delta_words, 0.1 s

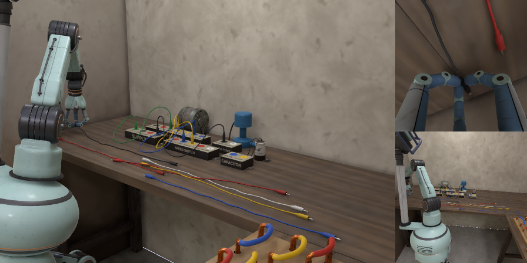R -554 523 2000, -7 100 7, -97 -9 22, 6, tips 0 -9 130, 12 9 132, -9 0 130. Base. Camera 560, 0 26 96, 100 1 0

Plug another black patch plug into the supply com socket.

R right 21 up 29 near 13 tipnear 1 tipright 1 close 6t500505496i487491491m511499493
